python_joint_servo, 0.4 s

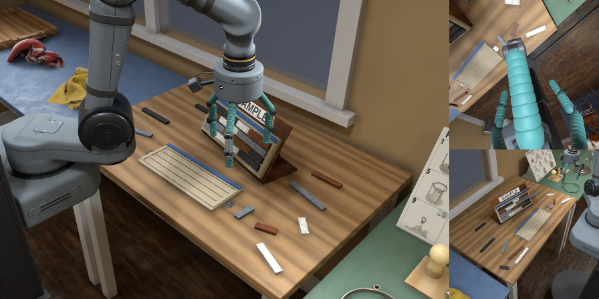R joints 53 -21 4 117 -19 69 -52, 384 -269 286, 0 0 -100, 2 -100 0, 127. Torso joints 849. Base. Camera -255 -853 875, 59 57 -57, 70 -71 1
arm.servo_j([0.931, -0.373, 0.064, 2.048, -0.332, 1.210, -0.909])
arm.gripper.move(0.127)
torso.move(0.849)
base.move(0.000, 0.000, 0.000)

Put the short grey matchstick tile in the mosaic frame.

arm.servo_j([0.913, -0.416, 0.141, 2.078, -0.293, 1.083, -1.009])
arm.gripper.move(0.074)
